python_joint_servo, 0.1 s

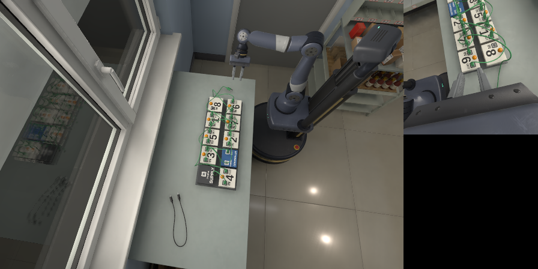R joints 11 16 75 36 95 -99, 461 55 973, 1 59 -81, 100 -1 0, 32. Torso joints 277. Base. Camera 563 826 1935, 5 -38 -93, -99 -13 -1
arm.servo_j([0.186, 0.278, 1.314, 0.620, 1.658, -1.728])
arm.gripper.move(0.032)
torso.move(0.277)
base.move(0.000, 0.000, 0.000)

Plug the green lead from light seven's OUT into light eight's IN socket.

arm.servo_j([0.185, 0.277, 1.314, 0.620, 1.657, -1.728])
base.move(0.000, -0.014, 0.000)
